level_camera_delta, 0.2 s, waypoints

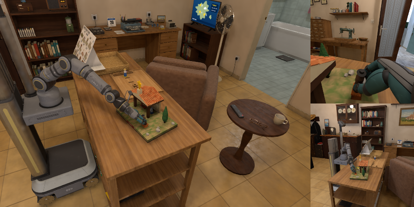R -38 685 803, 67 72 18, 38 -11 -92, 11, tips 13 27 105, 18 51 106, 4 51 105. Base. Camera 752, 2 58 82, 100 -4 0

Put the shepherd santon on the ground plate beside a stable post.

R497506501500500500489t501507499i500496499m500498499 B500500500
